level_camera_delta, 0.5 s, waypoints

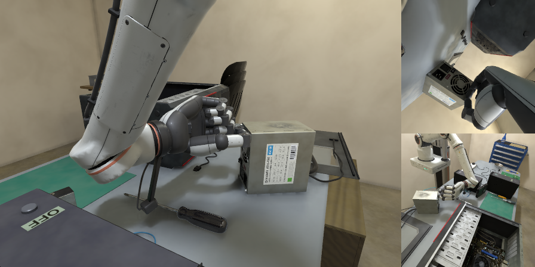R 107 169 480, 100 0 2, -2 1 100, 0, tips 23 54 154, 26 76 156, 9 62 96, -14 58 85, -31 57 77. Camera 314, 0 33 95, 100 1 0

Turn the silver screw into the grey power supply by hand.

R500501501396499498505t500493500i499509500m500498505r500497505l501499506
